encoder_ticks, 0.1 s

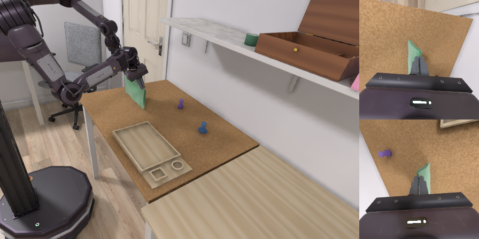R joints 18 1 -16 92 -8 -88 -65, 593 -115 172, 37 0 -93, -93 1 -37, 3. L joints 94 24 -118 86 -54 -14 61, 594 107 171, 37 0 -93, 93 -2 37, 2. Torso joints 828. Base. Camera 51 -1122 709, 54 64 -54, 80 -58 11
2258,2064,1861,3093,1954,1045,1310,3,3121,2319,711,3025,1433,1892,2738,2,828,0,0,2048

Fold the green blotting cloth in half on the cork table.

2246,2069,1854,3102,1956,1049,1315,5,3115,2320,709,3034,1435,1881,2743,5,828,0,0,2048
